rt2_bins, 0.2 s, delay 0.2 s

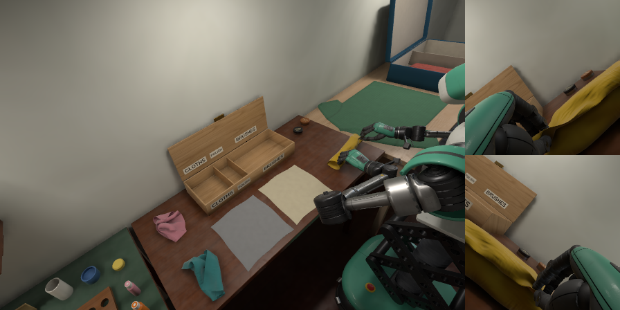R 443 -207 858, 62 21 -75, 71 24 66, 0, tips 15 46 122, 21 57 125, 4 56 124, -13 51 122, -27 53 110. L 419 -2 857, 64 -9 -76, -76 8 -65, 0, tips 15 -45 122, 20 -58 125, 4 -55 124, -12 -52 122, -27 -54 109. Base. Camera 17 835 1692, 66 -39 -65, -61 -78 -15

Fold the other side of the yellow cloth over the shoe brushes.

0 129 128 123 129 124 128 255 128 128 128 128 128 128 128 128 128 128 128 128 128 128 128 129 128 122 127 124 128 255 128 128 128 128 128 128 128 128 128 128 128 128 128 128 128 128 128 128
